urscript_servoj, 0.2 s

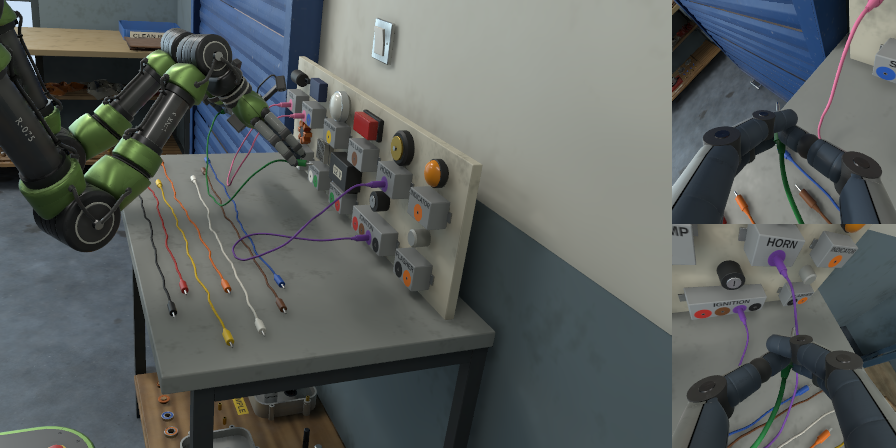R joints -31 21 117 -15 -97 107, 605 -62 199, 59 -56 -58, -33 -83 46, 0, tips 0 -3 141, 12 -5 142, -12 12 147. L joints 13 12 123 1 -92 91, 580 422 159, 37 73 -58, 59 -66 -45, 0, tips 0 4 141, 12 2 144, -12 -13 147. Torso joints 547. Base. Camera 229 -1190 580, 35 85 -39, 93 -34 9
servoj([-0.5478, 0.3710, 2.0353, -0.2602, -1.6993, 1.8666]) # right
rq_move(255) # right
set_thumb([0.000, -0.003, 0.141]) # right
set_index([0.012, -0.005, 0.142]) # right
set_middle([-0.012, 0.012, 0.147]) # right
servoj([0.2248, 0.2049, 2.1441, 0.0225, -1.6062, 1.5876]) # left
rq_move(255) # left
set_thumb([0.000, 0.004, 0.141]) # left
set_index([0.012, 0.002, 0.144]) # left
set_middle([-0.012, -0.013, 0.147]) # left
set_torso([0.547])
set_base([0.000, 0.000, 0.0000])

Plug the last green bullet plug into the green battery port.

servoj([-0.5735, 0.3850, 2.0142, -0.0574, -1.6260, 1.6991]) # right
set_thumb([0.000, 0.023, 0.122]) # right
set_index([0.012, -0.024, 0.129]) # right
set_middle([-0.012, -0.020, 0.129]) # right
servoj([0.2864, 0.2033, 2.2466, 0.2490, -1.7109, 1.4101]) # left
set_thumb([0.000, -0.005, 0.137]) # left
set_index([0.012, 0.009, 0.140]) # left
set_middle([-0.012, 0.002, 0.141]) # left
